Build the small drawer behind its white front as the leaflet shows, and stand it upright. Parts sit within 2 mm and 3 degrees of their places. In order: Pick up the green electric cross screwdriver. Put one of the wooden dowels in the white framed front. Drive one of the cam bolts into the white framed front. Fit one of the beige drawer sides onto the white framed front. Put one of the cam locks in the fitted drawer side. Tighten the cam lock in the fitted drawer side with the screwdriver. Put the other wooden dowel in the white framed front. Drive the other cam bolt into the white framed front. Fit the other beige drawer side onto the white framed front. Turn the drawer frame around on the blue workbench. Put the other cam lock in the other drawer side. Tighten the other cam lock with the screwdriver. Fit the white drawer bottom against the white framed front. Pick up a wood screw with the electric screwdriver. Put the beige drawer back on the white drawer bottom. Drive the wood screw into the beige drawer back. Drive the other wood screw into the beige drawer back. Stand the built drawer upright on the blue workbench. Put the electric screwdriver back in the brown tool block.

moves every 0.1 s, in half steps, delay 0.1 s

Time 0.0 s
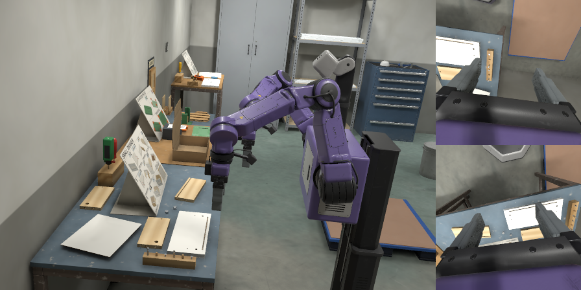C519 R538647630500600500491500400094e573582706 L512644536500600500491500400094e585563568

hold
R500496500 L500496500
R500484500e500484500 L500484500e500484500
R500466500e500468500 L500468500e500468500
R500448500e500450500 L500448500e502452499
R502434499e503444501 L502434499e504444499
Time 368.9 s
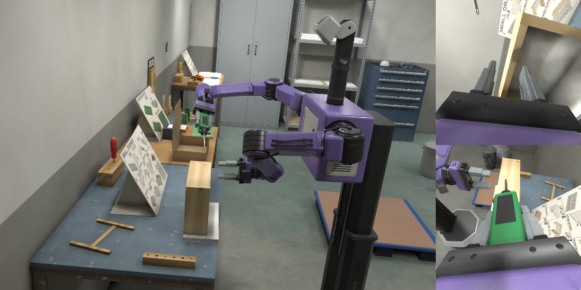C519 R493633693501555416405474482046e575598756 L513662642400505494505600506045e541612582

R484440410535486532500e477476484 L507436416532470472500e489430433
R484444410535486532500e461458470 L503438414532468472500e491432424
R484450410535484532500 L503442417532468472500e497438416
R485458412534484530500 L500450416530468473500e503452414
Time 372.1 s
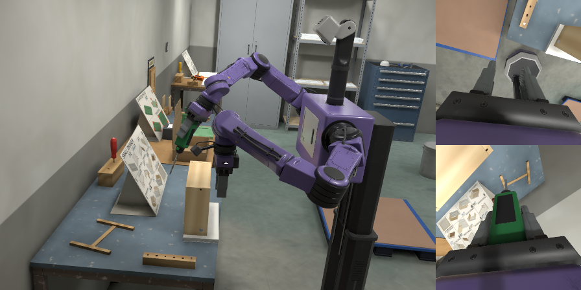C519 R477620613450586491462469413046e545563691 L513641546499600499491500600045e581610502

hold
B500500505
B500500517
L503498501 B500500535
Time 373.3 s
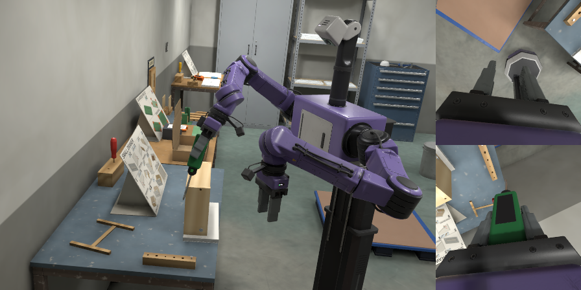C519 R492620563455586475494469405046e530563661 L548641512500600499459500591045e624610494

R498498504 L498500504 B500500515
R497498507500500500500 L496500505
hold
hold
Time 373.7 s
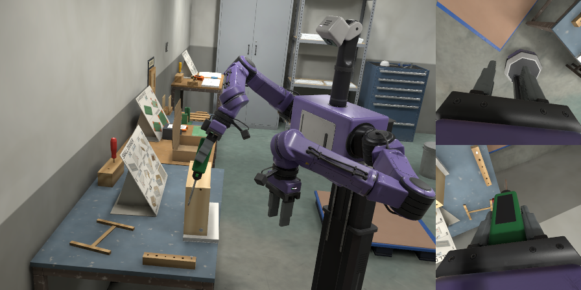C519 R494620558457586473498470405046e528563655 L553641509500600499455500589045e632610494

R501496502
hold
hold
hold
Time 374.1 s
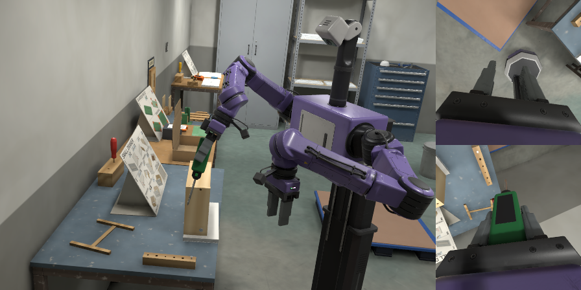C519 R494620558457586474498470405046e528563656 L553641509500600499455501589045e632610494

L499498503
hold
hold
hold
R499540498510500493500
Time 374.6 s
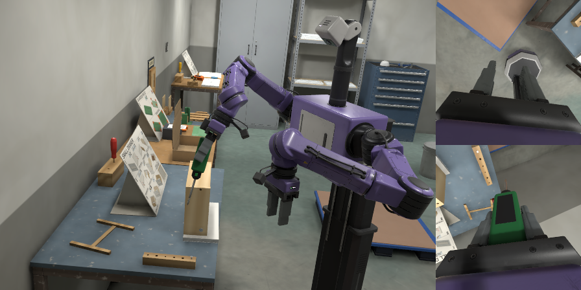C519 R494620558457586474497470405046e528563656 L552641510500600499455501589045e632610494

R494584499518500488500
R493624497526498481500
R491636494527498480500
R491636494529498479500
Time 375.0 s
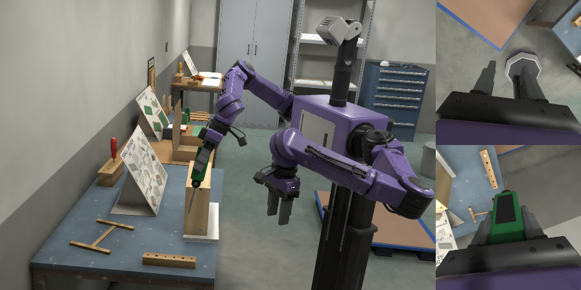C519 R494630558461590481496477403046e527568651 L553641510500600499455501589045e632610494

R492632496527498480500
R496624498524498482500
R496612498519498485500
R497596499513498491500
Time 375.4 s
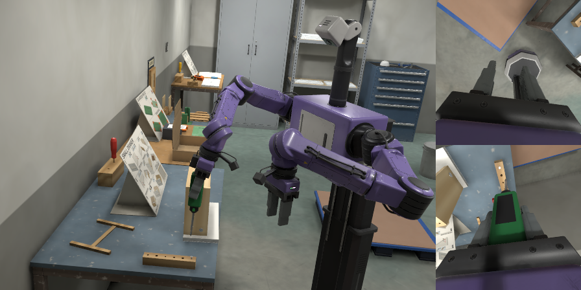C519 R492652557473596495496493400046e527581640 L552641510500600499455501589045e632610494

R499576498507500496500
R501548502
hold
hold
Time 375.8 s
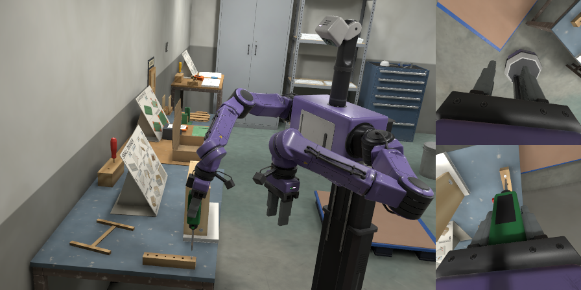C519 R492667557477597501496500400046e528591634 L552641509500600499455501589045e632610494

hold
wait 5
R501496502
hold
hold
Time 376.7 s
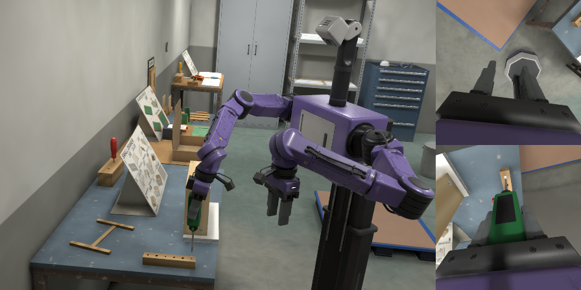C519 R492667557477597501496500400046e528591634 L552641510500600499455501589045e632610494

hold
R501504502
R501512502
R501518502
R500520500
hold
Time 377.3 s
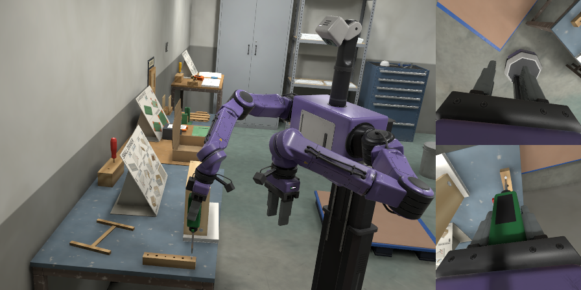C519 R492669557477597501495500400046e528592634 L552641510500600499455501589045e632610494

hold
R501500502
hold
hold
hold
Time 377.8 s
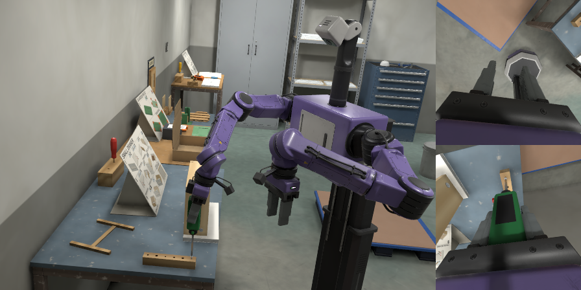C519 R492671557477597501496500400046e528593634 L552641510500600499455501589045e632610494

R500500500
R500502500
R500504500
R501506502
R501506502
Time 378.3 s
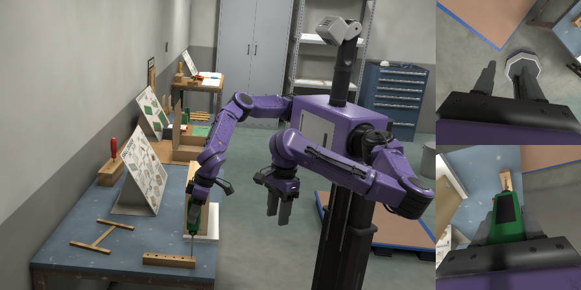C519 R491671557477597501496499400046e528594634 L552641510500600499455501589045e632610494

R501508502
hold
hold
hold
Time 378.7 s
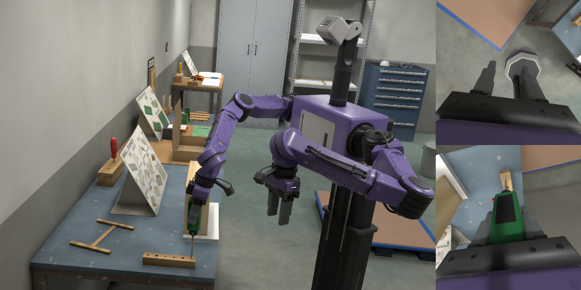C519 R492672557477597500496499400046e528594634 L553641510500600499455501589045e632610494

R500506500
hold
R500504500
R501496502
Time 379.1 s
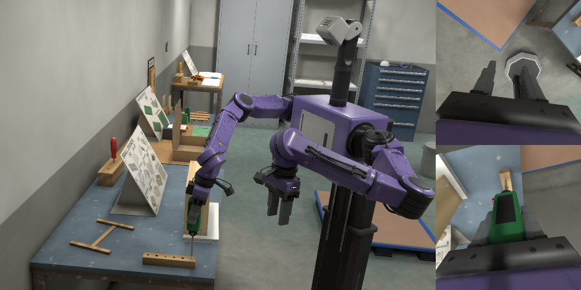C519 R491672557477597500496499400046e528594634 L553641510500600499455501589045e632610494

R500486500
R498474501
R498460501
R501450502
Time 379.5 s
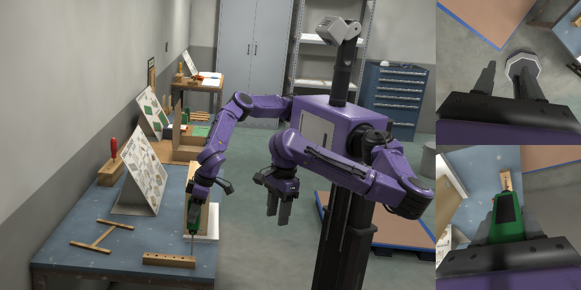C519 R491670557477597501495500400046e528593634 L552641509500600499455501589045e632610494

R503446501
R503458501
hold
R500490500
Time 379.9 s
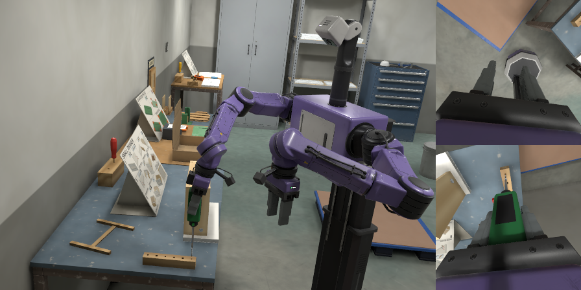C519 R491663557477597500496499400046e528589635 L553641510500600499455501589045e632610494

hold
hold
hold
R501462502
R502424503498502497500
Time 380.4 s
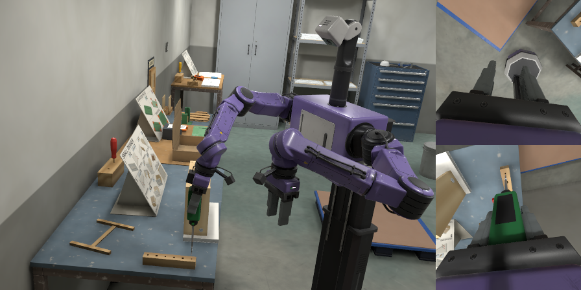C519 R491662557477597501496499400046e528589635 L552641510500600499455501589045e632610494

R507386510492508488500
R514372517485514477500
R517370522480518470500
R519372526477520465500
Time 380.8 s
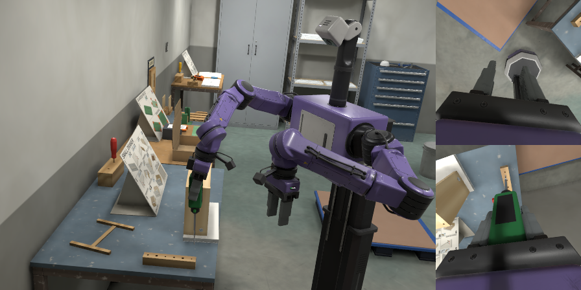C519 R492648558482598498492497400046e527582639 L552641509500600499455500589045e632610494

R518372527476522463500
R518372527476522463500
R518370524476524463500
R518376524477522465500
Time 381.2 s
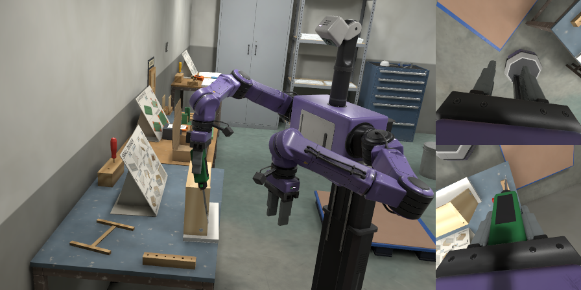C519 R495628562500599486479486403046e525575649 L552641510500600499455501589045e632610494

R514410517482516473500
hold
hold
hold
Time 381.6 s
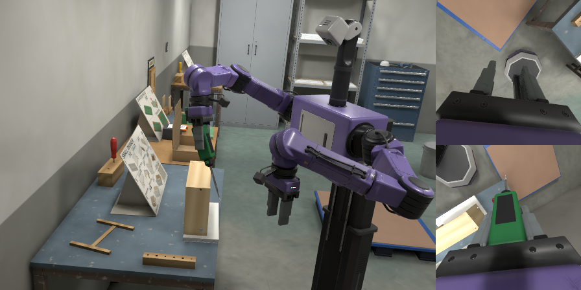C519 R497612565513596475467481408046e523571655 L553641510500600499455501589045e632610494

hold
hold
B500500496
B500500486
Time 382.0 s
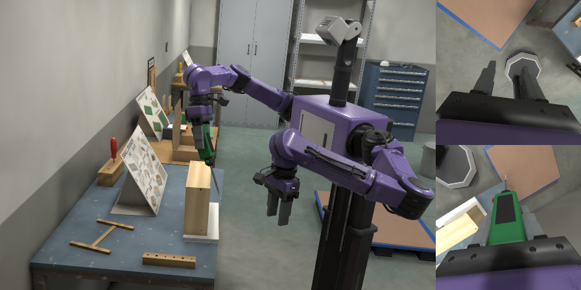C519 R497612565514596475467481408046e523571655 L552641509500600499455501589045e632610494

R501496502 B500500470
R498496504 L498500504 B500500453
R497496507 B500500439
R497498509 B500500429
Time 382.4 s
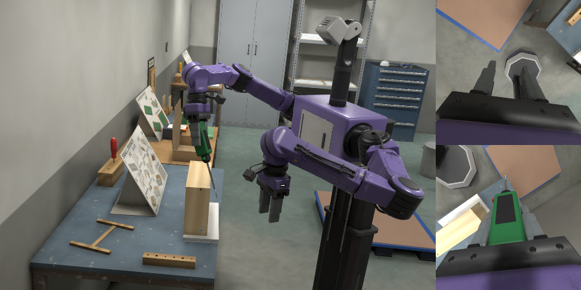C519 R493612574512596474461481410046e525571662 L545641514499600499461500592045e622610494

R498498508499502498500 L498498504 B500500424
L499498503 B500500422
B500500424
R503496501500500500500 B500500430
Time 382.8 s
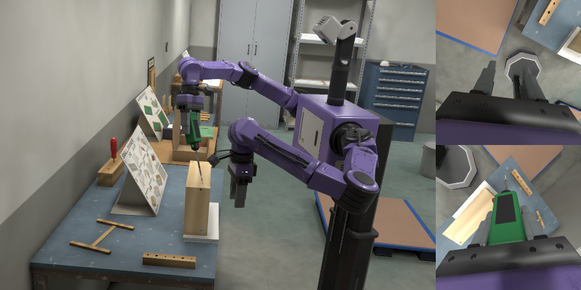C519 R484612603507596472443481420046e534571682 L523641534500600499481501598045e595610497

B500500441
R503496498 B500500454
L503500498 B500500470
L504500495 B500500486
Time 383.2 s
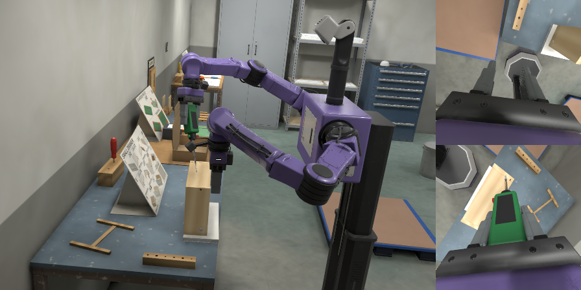C519 R482612628502596471430481431046e544571697 L508641554499600499498501600045e572610505

R502498492 L504500492
hold
hold
R501498502
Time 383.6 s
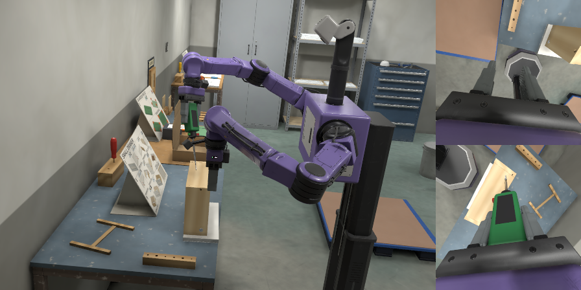C519 R482612630501596471428481433046e546571699 L506641556499600499500501600045e570610506

hold
hold
hold
hold
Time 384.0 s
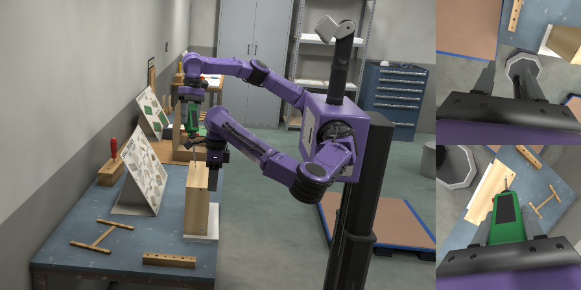C519 R482612630501596471428481433046e546571699 L507641556499600499500501600045e570610506

R510508541488506493500
R520516585477514487500 L501500504500498500540
R527526626466520481500 L497502528500484500540e483500511
R532526639462522479500 L492502558500470500540e465504523
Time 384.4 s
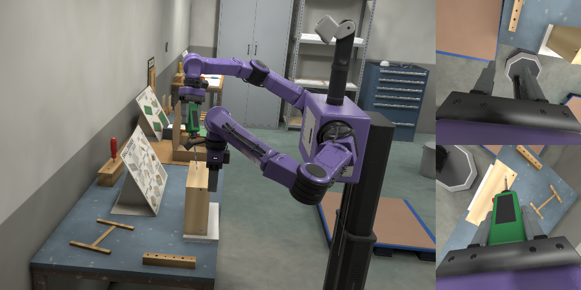C519 R483613634503594467426480436046e547572705 L507641555499600500500500600047e570610506

R533528641462522479500 L488504577500456500516e453504531
R532528637464522478500 L486506581500452500500e445514541
R532528632464522478500 L487506578500450500500
R532524632464522478500 L488506580500450500500
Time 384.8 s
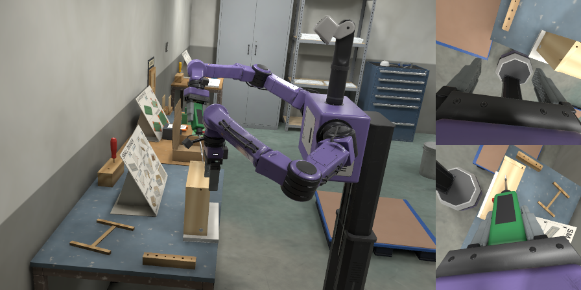C519 R488618657507585448417476450046e554581730 L505642565500600499480501598094e564611510

R531526635464522478500 L489508581500450500500
R531530638464522478500 L488506584501450502500
R529538636464520478500 L487506585501450502500
R530546629464520481500 L487506583501450502500e456508553
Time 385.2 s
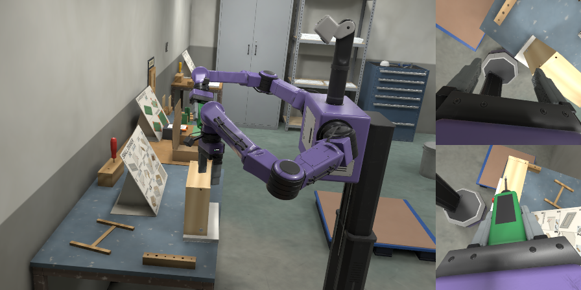C519 R493622678509572431409478465046e566590747 L503643578500600499454501589094e555614518

R531556623464520481500 L486508581500450500500e456510557
R530564619465522480500 L486508581500450500500e458510561
R530574614465522480500 L487508583500450500500
R528582608466520481500 L487506583501452502500
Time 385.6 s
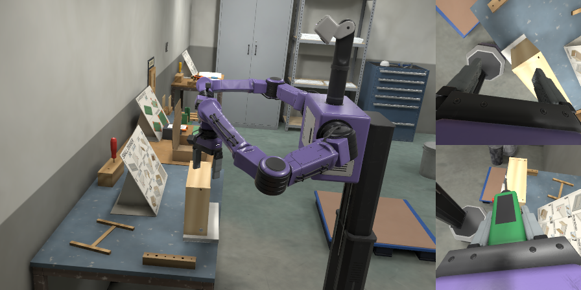C519 R497631698507555417403483480046e577598755 L500644592500600499431501572094e548616528

R528588604466520481500 L487508583501452502500
R528592597469518482500 L486506581501450502500
R525596582472518483500 L486508581501450502500e471506569
R520602563476516485500 L486506581501450502500e474502570
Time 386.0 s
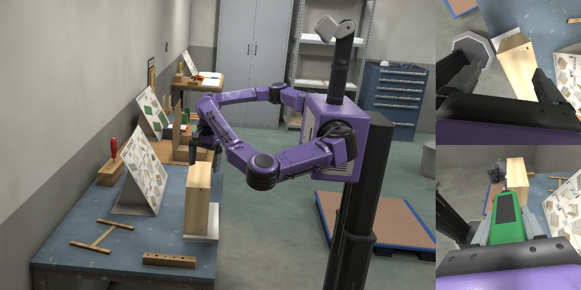C519 R502645715502538407401491494046e582604758 L498646605500600499413500550094e542618539

R515608541480514487500 L487508583501450502500
R511606524482510490500 L487510583503452501500
R507578510488506493500 L489524579502454499500
L491538573502460499500
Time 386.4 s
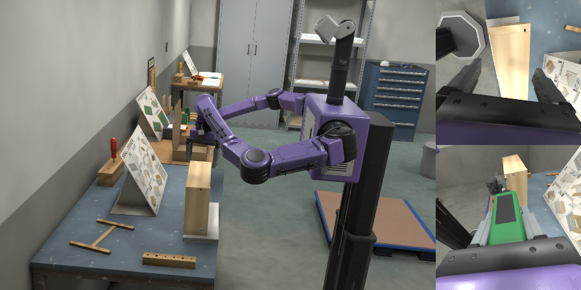C519 R504662724497525403400499503046e579612756 L496647619500600499403500524094e538619551

L493552567500466500500
R502500499 L496558555501474502500
L499546539501482502500
hold
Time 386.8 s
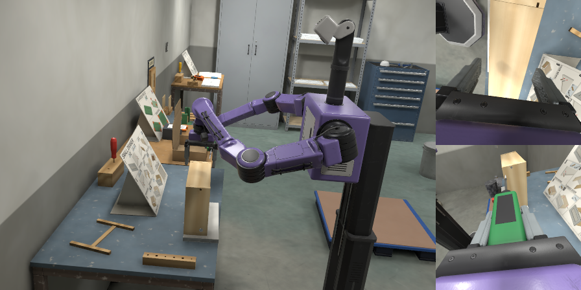C519 R505667725496523403400500504046e577615755 L494654630501600499400501503094e537623562

hold
hold
hold
hold
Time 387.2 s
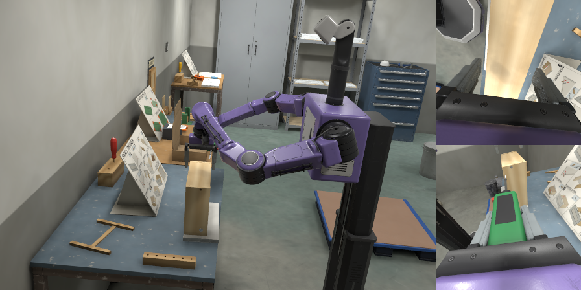C519 R505667725496523403400500504046e577615755 L494657633500600500400500499094e538626565

hold
L500520500500502500500
L500538500
L500540500
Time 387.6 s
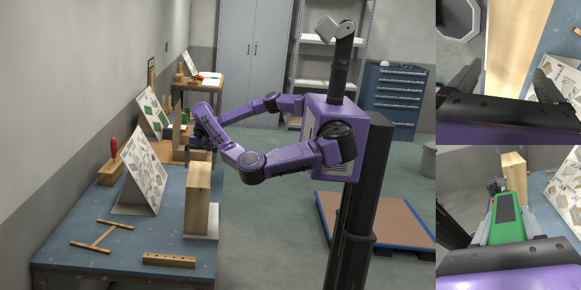C519 R505667725496523403400500504046e577615754 L494659633500600500400500499094e538626565

hold
hold
hold
hold
L500502500
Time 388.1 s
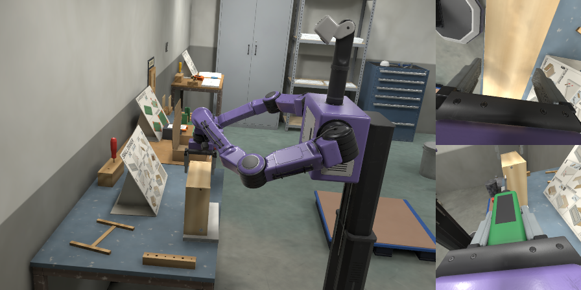C519 R505667725496523403400500504046e577615755 L494663633500600500400500500094e539629565

L500506500
L500512500
L500514500
L502516499
L502520499
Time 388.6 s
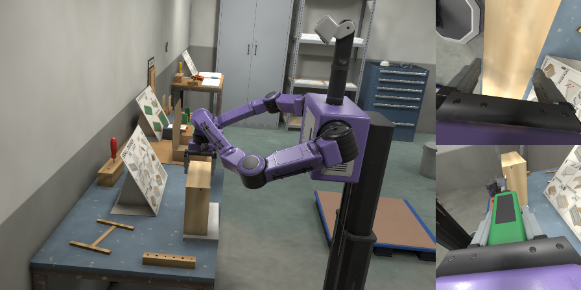C519 R505667725496523403400500504046e577615755 L494664633500600500400500500094e539630565

L502522499
L502522499
L500516500
hold
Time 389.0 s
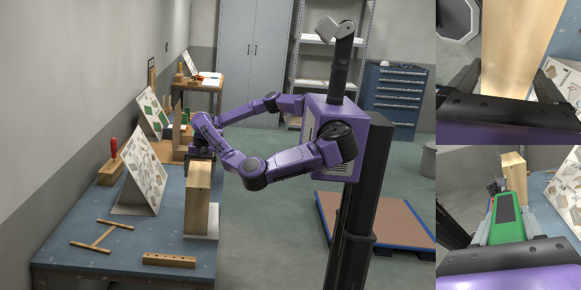C519 R505667725496523403400500504046e577615755 L494668633500600500400500500094e540631565

hold
hold
hold
L502500499500502500460
L502500499500502500460
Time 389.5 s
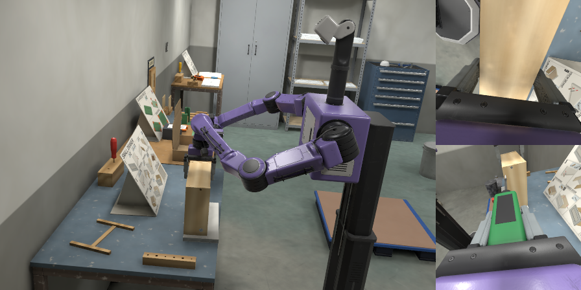C519 R505667725496523403400500504046e577615755 L494669633500600500400500500094e540632565

L502500499500500500460
L502500499501500502490
L502500499501500502490
L502500499501500502490
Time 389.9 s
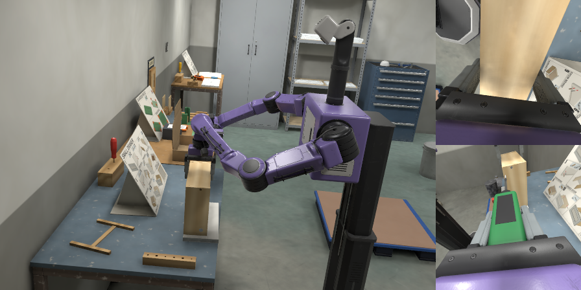C519 R505667725496523403400500504046e577615755 L494669633500600500400500500090e540632565

hold
hold
hold
hold
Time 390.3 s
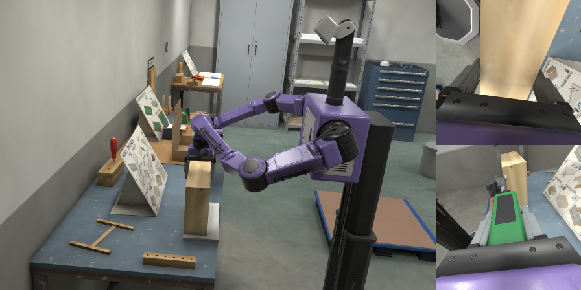C519 R505667725496523403400500504046e577615755 L494669633500600500400500500090e540632565

L503482501500504500500
L501466502500512500500
L501458504501526502500
L500458507501536502500
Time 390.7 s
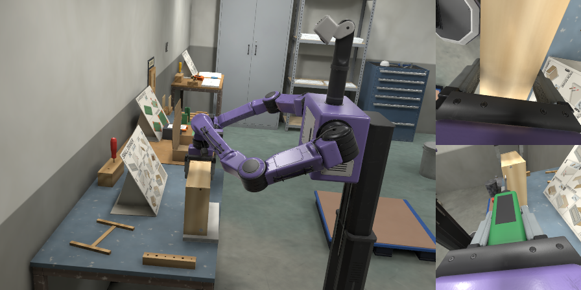C519 R504668725496523403400500504046e577615755 L494668633500600500400500502090e540632565

L504462509502544503500
L505472508500546500500
L504476509500546500500
L504482509500546500500
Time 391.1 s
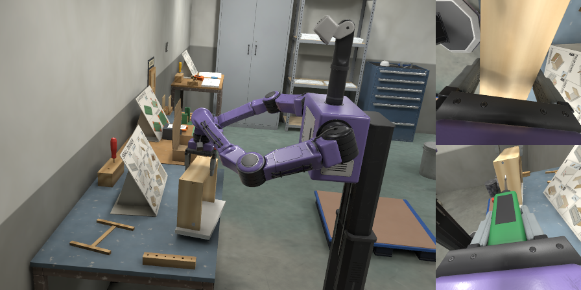C519 R505667725496523403400500504046e577615755 L494663635500600500403500525090e538627565

L505486508501546502500
L507488507501548502500
L507490507501548502500
L507492507500548500500
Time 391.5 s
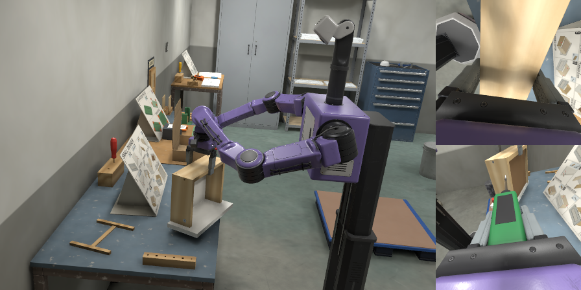C519 R504668725496523403400500504046e577615755 L494662636500600501414499550090e537624565

L507492507498546501500
L509490506498546501500
L509490506498548501500e500494500
L511490505500548500500e500496500
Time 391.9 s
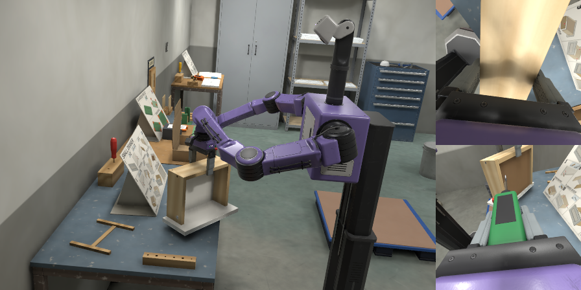C519 R504668725496523403400500504046e577615755 L495662637500600500431500572090e537622565

L512492504500548500500e500498500
L511492505502546499500e498490497
L509492503500548500500
L511492502500548500500
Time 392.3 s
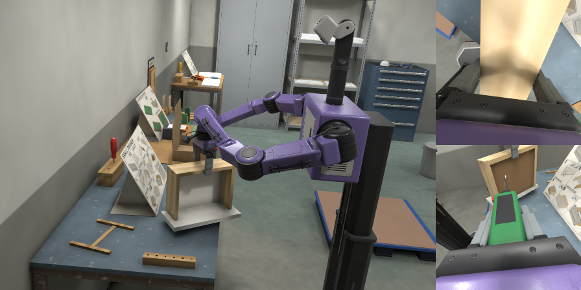C519 R504667725496523403400500504046e577615755 L496662638500600501454499589090e536622565

L510490501498548501500
L512490500498548501500
L513490501500548500500
L510492501500548500500
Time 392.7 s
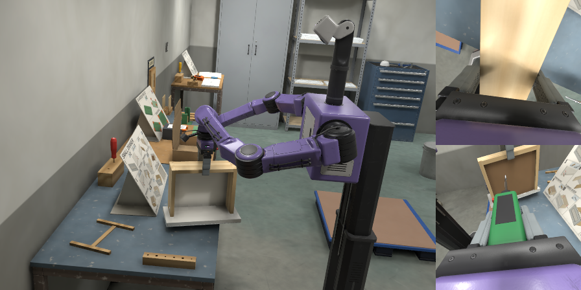C519 R504668725496523403400500504046e577615755 L498662639500600500481500598090e536620565

L510492501501546502500
L511492498498546501500
L512490497501548502500
L512490497500548500500
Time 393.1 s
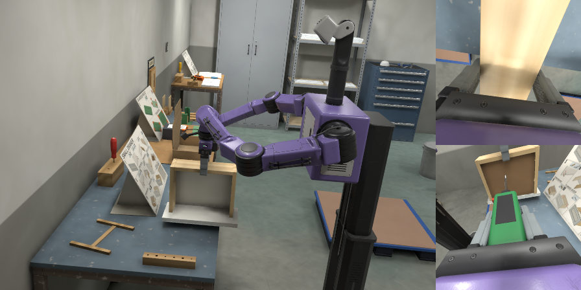C519 R504668725496523403400500504046e577615755 L499662639500600501509499600090e536618564

L512490497500548500500
L509490496498546501500
L511492495498548501500
L511492495500548500500
